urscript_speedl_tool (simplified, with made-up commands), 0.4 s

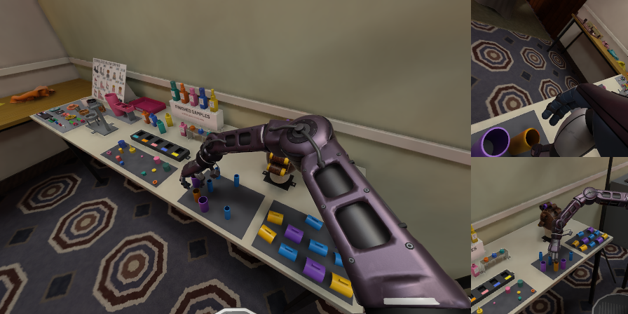R -146 481 381, 0 100 0, -100 0 0, 32, tips 12 17 104, 20 61 105, 5 62 105, -8 34 55, -18 33 50. Base. Head 0 42. Camera 1337, 0 67 74, 100 0 0

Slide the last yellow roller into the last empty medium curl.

speedl(in_tool([0.003, 0.000, 0.011, 0.00, 0.00, 0.00]), a=5)
rq_move(154)
set_thumb([0.000, 0.000, 0.000])
set_index([0.000, 0.000, 0.000])
set_middle([0.000, 0.000, 0.000])
set_ring([0.000, 0.000, 0.000])
set_little([0.000, 0.000, 0.000])
set_base([0.000, 0.000, 0.000])
set_head([0.00, 0.00])
